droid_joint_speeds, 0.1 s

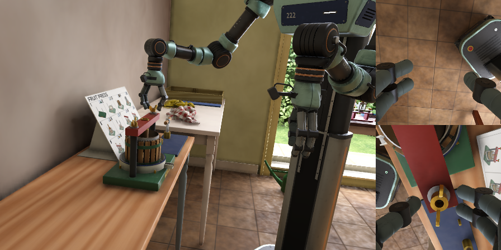R joints 8 33 88 34 -96 61, 454 -435 1007, 0 1 -100, 47 -88 -1, 39, tips 0 -28 145, 12 28 147, -12 28 147. L joints 7 -6 106 -6 -112 45, 444 211 1040, 0 0 -100, -68 -73 0, 56, tips 0 38 145, 12 -36 147, -12 -36 147. Torso joints 945. Base. Camera 1022 540 1228, -59 -76 -25, -80 60 7

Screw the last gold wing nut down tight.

[0.27, -0.08, -0.34, -0.11, 0.02, -0.17, 0.53, 0.000, -0.009, 0.004, 0.000, 0.000, 0.000, 0.000, 0.000, 0.000, -0.01, 0.00, 0.01, -0.01, 0.00, 0.00, 0.55, 0.000, 0.000, 0.000, 0.000, 0.000, 0.000, 0.000, 0.000, 0.000, 0.000, 0.000, 0.000, 0.00]
